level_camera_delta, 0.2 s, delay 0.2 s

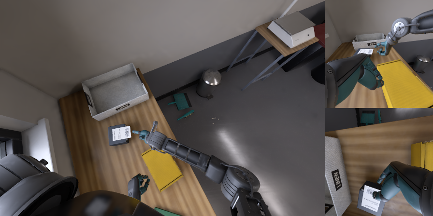R -160 787 146, -91 32 26, 34 94 6, 17, tips 15 24 124, 16 69 126, 6 43 74, -10 40 66. L -82 746 -102, 44 86 26, 51 1 -86, 0, tips 15 -35 124, 17 -51 125, 6 -44 74, -10 -40 66. Base. Head 26 69. Camera 895, 0 93 36, 100 0 0

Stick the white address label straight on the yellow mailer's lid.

R486512501500500500499t500500500i500500500m500500499r500500500 L500500500500500500501t500492500i500500501m500500499r500500499 B500500500
